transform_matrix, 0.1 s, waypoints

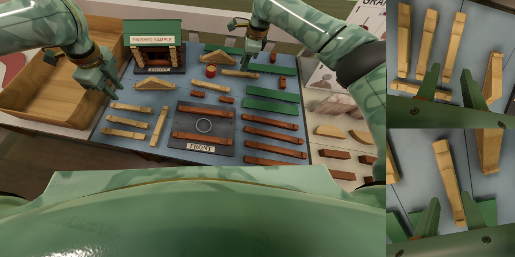R 595 -223 906, -2 0 -100, 98 -20 -2, 33. L 423 243 964, 1 0 -100, 98 -20 1, 33. Base. Camera 134 -1 1323, 39 -1 -92, -3 -100 0
right matrix: 0.199 0.980 -0.017 0.595 0.980 -0.200 -0.004 -0.223 -0.008 -0.015 -1.000 0.906; gripper: 0.033
left matrix: 0.198 0.980 0.006 0.423 0.980 -0.198 -0.004 0.243 -0.003 0.007 -1.000 0.964; gripper: 0.033
base: 0.000 0.000 0.000

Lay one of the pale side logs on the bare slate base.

right matrix: 0.185 0.983 -0.009 0.598 0.983 -0.185 -0.005 -0.223 -0.007 -0.008 -1.000 0.905
left matrix: 0.190 0.982 0.003 0.423 0.982 -0.190 -0.005 0.243 -0.005 0.004 -1.000 0.964
